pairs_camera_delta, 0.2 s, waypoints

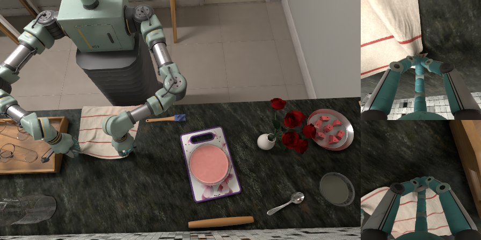R -504 158 968, 12 53 84, -51 -69 51, 0, tips 0 -6 148, 6 2 148, -7 6 149. L -254 148 963, -3 53 85, 97 -17 15, 0, tips 0 8 147, 8 -3 147, -5 -6 147. Base. Camera 1899, -4 -35 -93

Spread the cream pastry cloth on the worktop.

R: position x=+1 y=+47 z=-1 rotation rx=-2.1 ry=+0.4 rz=-0.1 grip=+43 thumb thumb_x=+0 thumb_y=+28 thumb_z=-20 index index_x=-35 index_y=-19 index_z=-32 middle middle_x=+36 middle_y=-23 middle_z=-32 | L: position x=+2 y=+47 z=-1 rotation rx=-2.1 ry=-0.4 rz=+0.1 grip=+36 thumb thumb_x=+0 thumb_y=-26 thumb_z=-18 index index_x=-33 index_y=+17 index_z=-29 middle middle_x=+31 middle_y=+21 middle_z=-29 | base forward=+0 left=+0 turn_left=+0.0
